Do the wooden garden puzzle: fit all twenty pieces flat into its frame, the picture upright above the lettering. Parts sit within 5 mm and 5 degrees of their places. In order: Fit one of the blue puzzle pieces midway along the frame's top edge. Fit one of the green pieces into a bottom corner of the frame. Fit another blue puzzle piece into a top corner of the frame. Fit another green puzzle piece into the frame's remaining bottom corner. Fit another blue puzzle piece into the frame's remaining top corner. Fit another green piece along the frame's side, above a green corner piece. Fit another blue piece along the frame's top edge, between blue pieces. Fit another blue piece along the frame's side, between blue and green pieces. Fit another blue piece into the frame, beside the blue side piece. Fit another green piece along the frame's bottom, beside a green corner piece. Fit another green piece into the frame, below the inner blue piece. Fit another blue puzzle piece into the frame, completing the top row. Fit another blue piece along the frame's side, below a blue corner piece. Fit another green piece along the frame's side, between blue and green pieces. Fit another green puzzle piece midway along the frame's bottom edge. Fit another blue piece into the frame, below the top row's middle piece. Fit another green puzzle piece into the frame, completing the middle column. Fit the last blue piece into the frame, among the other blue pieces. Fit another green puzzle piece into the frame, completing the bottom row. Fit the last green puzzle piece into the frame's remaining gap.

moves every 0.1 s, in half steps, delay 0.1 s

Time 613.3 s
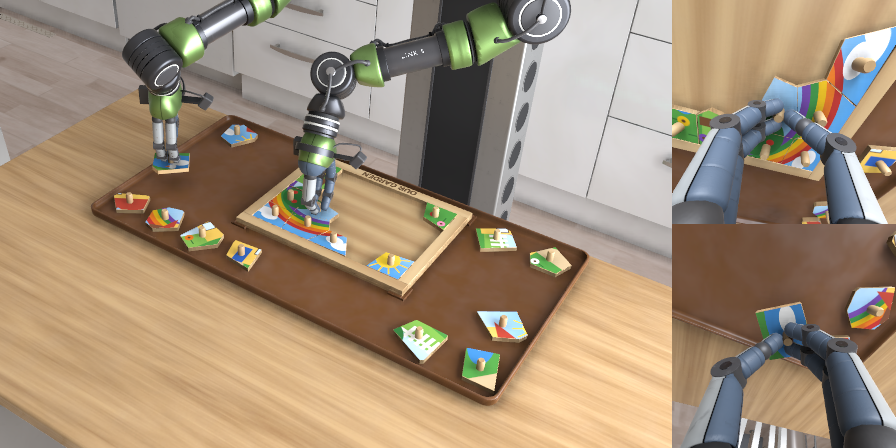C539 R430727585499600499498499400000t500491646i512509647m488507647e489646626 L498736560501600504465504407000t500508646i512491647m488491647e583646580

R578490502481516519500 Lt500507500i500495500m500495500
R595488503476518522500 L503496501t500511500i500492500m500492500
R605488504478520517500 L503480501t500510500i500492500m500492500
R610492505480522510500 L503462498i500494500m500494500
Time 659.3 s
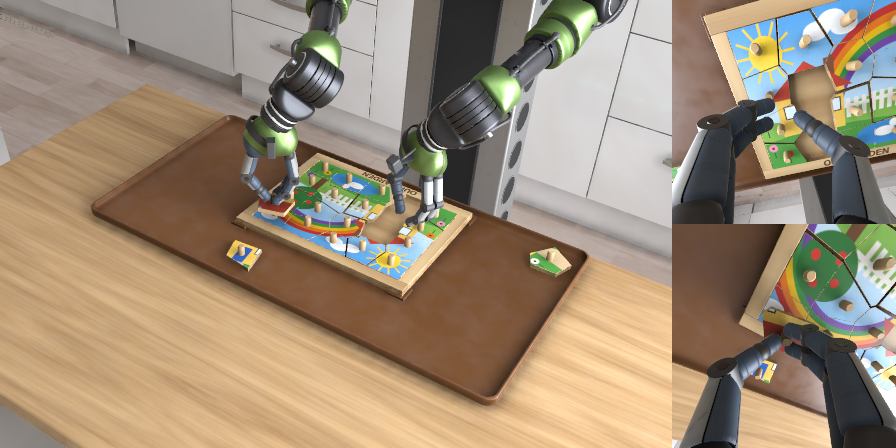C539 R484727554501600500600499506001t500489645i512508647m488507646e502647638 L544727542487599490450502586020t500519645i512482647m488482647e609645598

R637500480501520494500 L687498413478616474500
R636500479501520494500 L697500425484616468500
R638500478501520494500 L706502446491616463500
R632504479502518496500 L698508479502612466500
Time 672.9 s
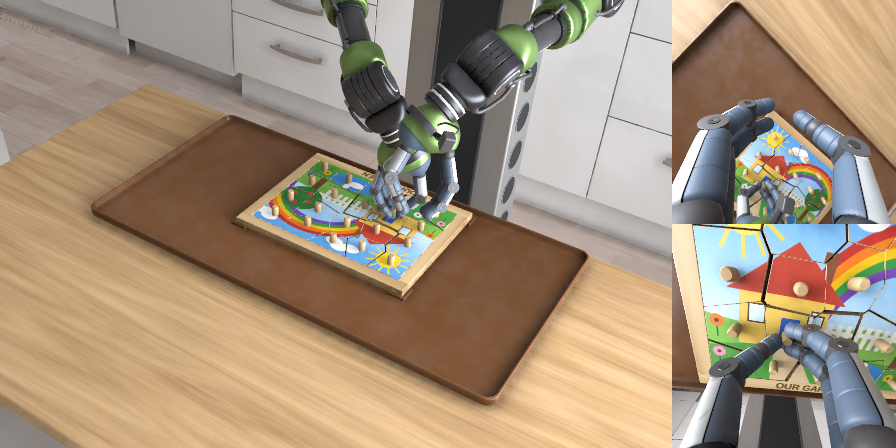C539 R534736558496600501404496529000t500490646i512509647m488506647e502647641 L536698509489591460402484491020t500519645i512482647m488482646e612644601

R500504507
R500502504
hold
hold
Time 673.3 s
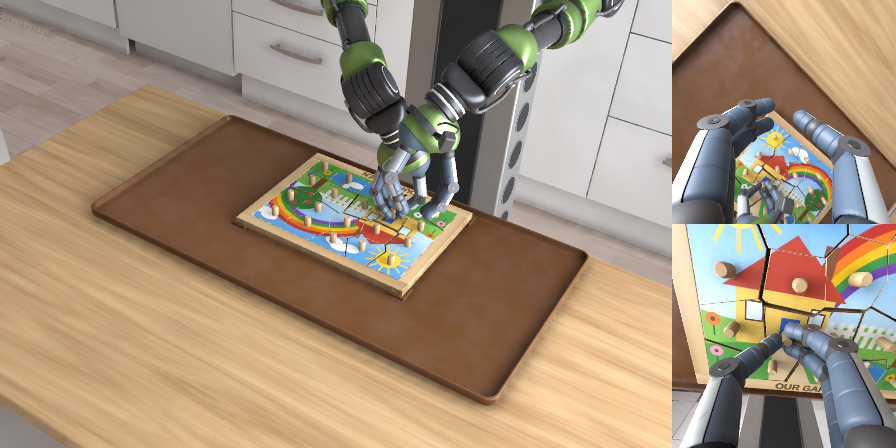C539 R534736559496600501404496529000t500490646i512509647m488506647e502647642 L536698509489591460402484491020t500519645i512482647m488482646e612644601

R501500502
hold
hold
hold
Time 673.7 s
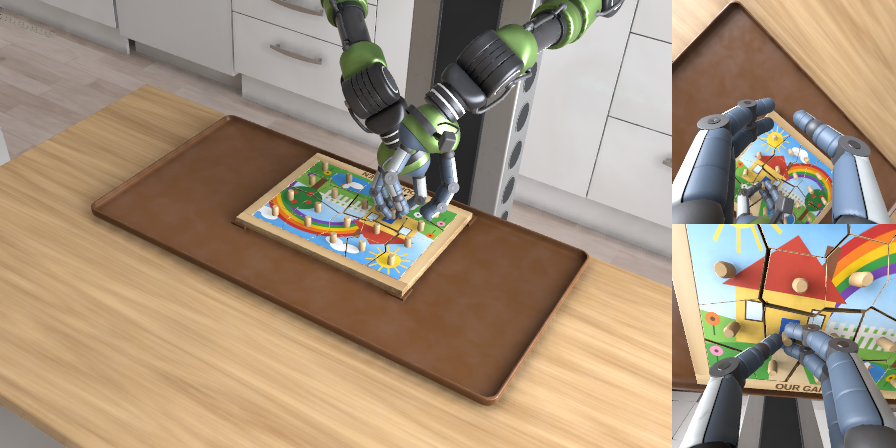C539 R534736559496600501404496529000t500490646i512509647m488506647e502647642 L536698509489591460402484491020t500519645i512482647m488482646e612644601

Rm500498499
Rt500499499i500500499m500502499
Rt500494500i500505500m500507500
Rt500491500i500508500m500511500
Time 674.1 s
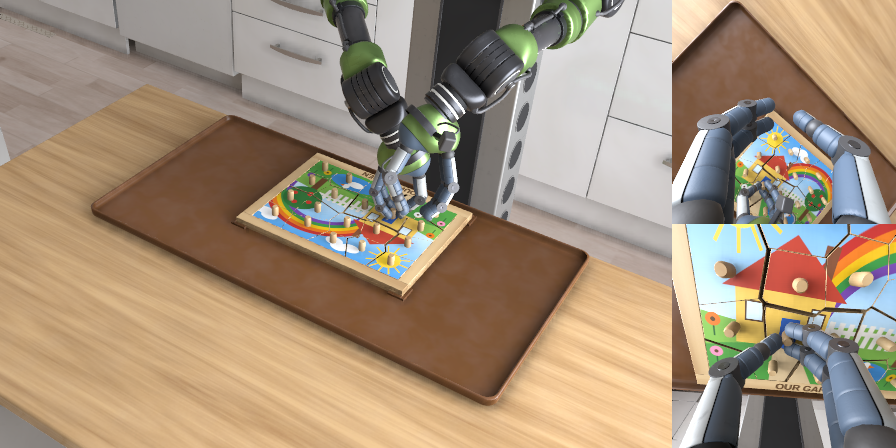C539 R534736559496600501404496529003t500489645i512511647m488508646e502647642 L536698509489591460402484491020t500519645i512482647m488482646e612644601

Ri500508500m500511500
Rt500495500m500507500
Ri500502500m500503500
hold
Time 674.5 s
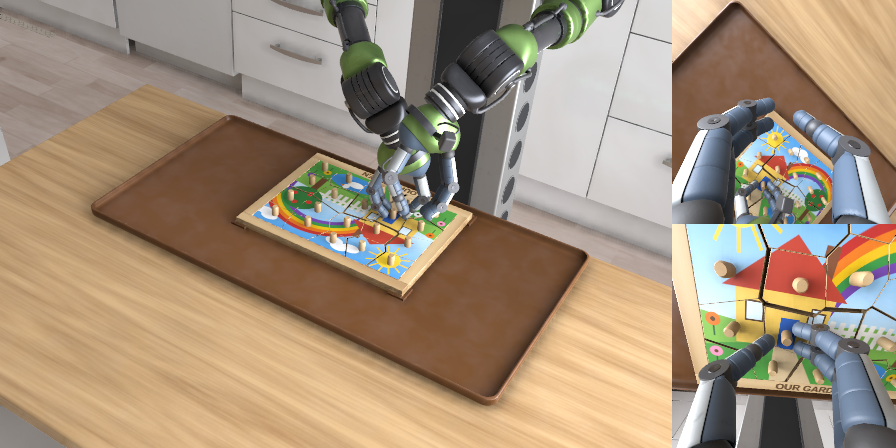C539 R534736559496600501404496529020t500481645i512518647m488518647e502647642 L536698509489591460402484491020t500519645i512482647m488482646e612644601

hold
hold
R501496502
R501480502
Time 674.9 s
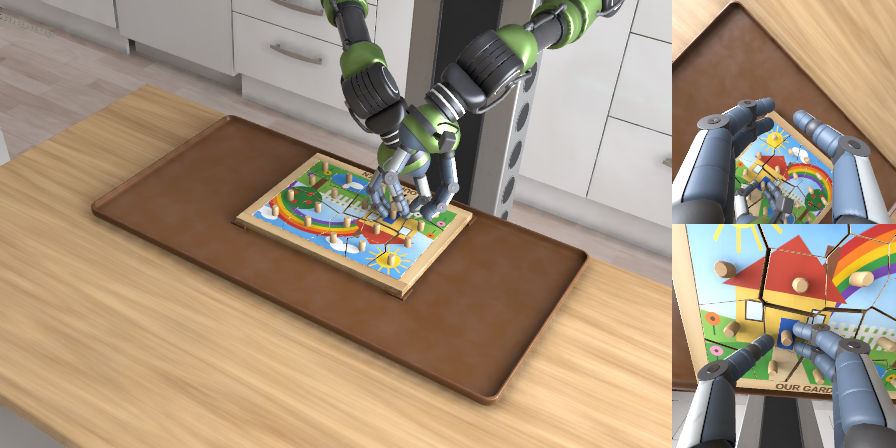C539 R534736559496600501404496529020t500481645i512518647m488518647e502647642 L536698509489591460402484491020t500519645i512482647m488482646e612644601

R498462504
R490448511496502505500
R480442520492502510500
R463446538487502513500
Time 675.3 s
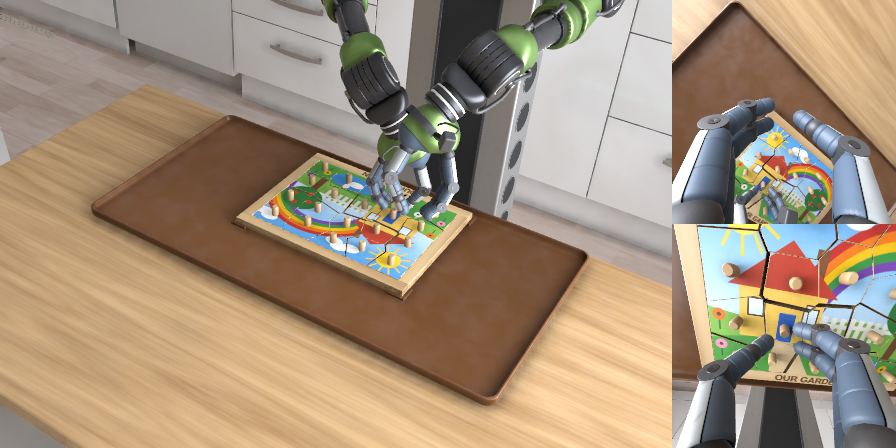C539 R532730560494600500405494530020t500481645i512518647m488518647e501647646 L536698509489591460402484491020t500519645i512482647m488482646e612644601

R446446554483502518500
R429436567480502520500
R422418574476502522500
R420404575476502522500
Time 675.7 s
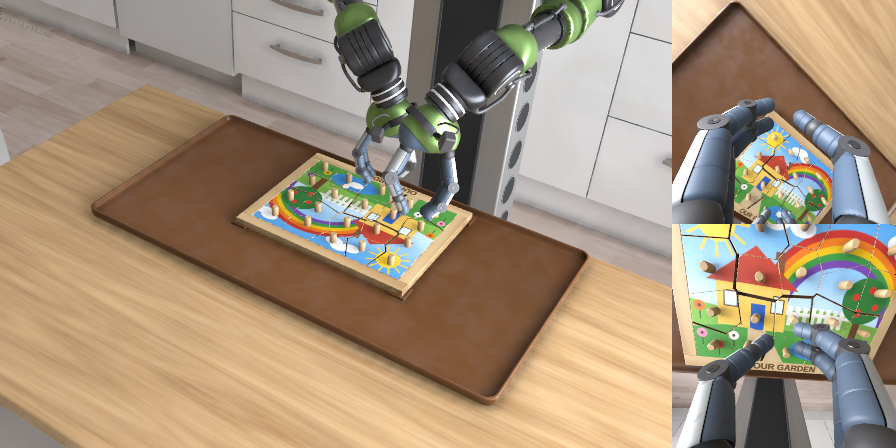C539 R522720569485598490406489532020t500481645i512518647m488518647e498644663 L536698509489591460402484491020t500519645i512482647m488482646e612644601

R423402573477502524500
R435422561481502522500
R449448547483502518500
R469474529
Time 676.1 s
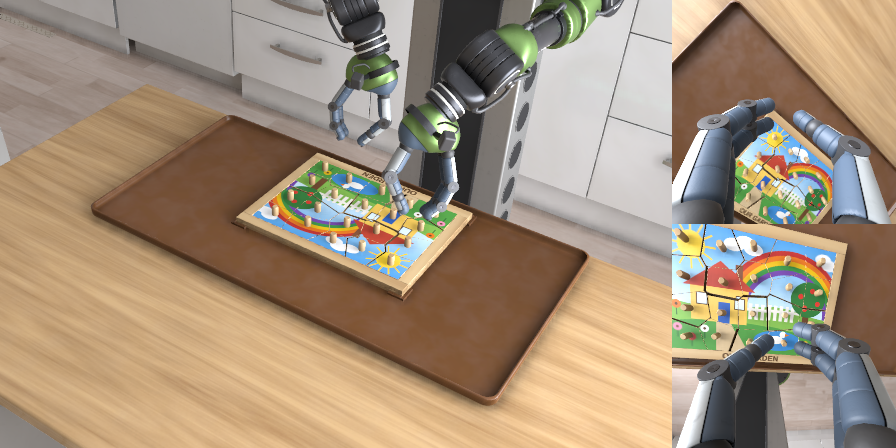C539 R511707578474594479408482534020t500481645i512518647m488518647e496638680 L536698509489591460402484491020t500519645i512482647m488482646e612644601

hold
hold
hold
hold
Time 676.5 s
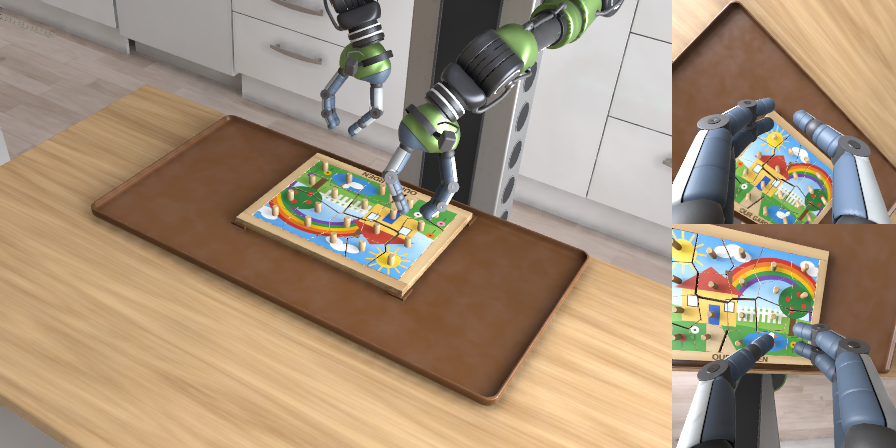C539 R509706580472593476408481535020t500481645i512518647m488518647e495636683 L536698509489591460402484491020t500519645i512482647m488482646e612644601

hold
hold
hold
hold
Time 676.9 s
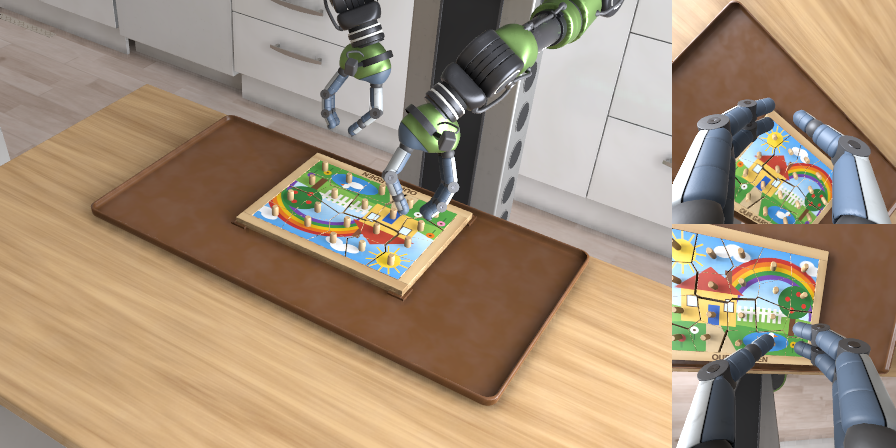C539 R509706580471593476408481535020t500481645i512518647m488518647e495636683 L536698509489591460402484491020t500519645i512482647m488482646e612644601

hold
hold
hold
hold
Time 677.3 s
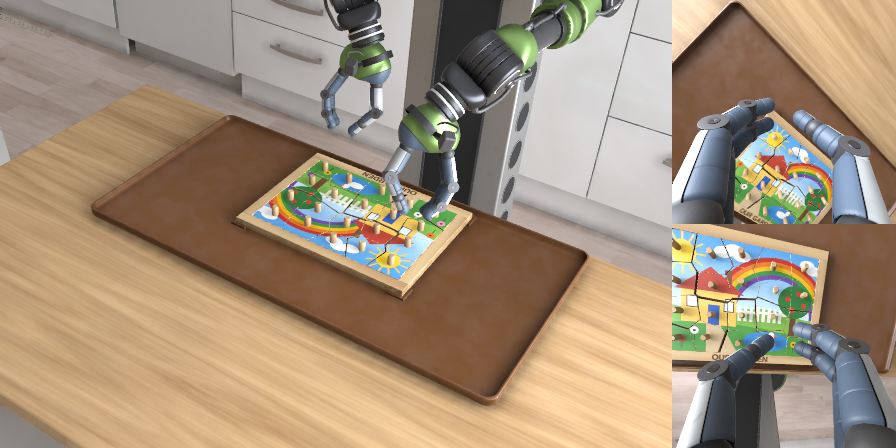C539 R509706580471593476408481535020t500481645i512518647m488518647e495636683 L536698509489591460402484491020t500519645i512482647m488482646e612644601

hold
hold
hold
hold
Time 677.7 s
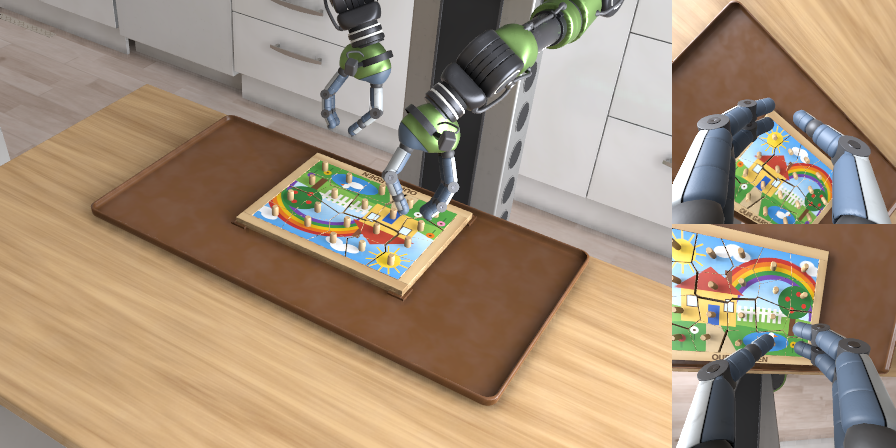C539 R509706580471593476408481535020t500481645i512518647m488518647e495636683 L536698509489591460402484491020t500519645i512482647m488482646e612644601

done
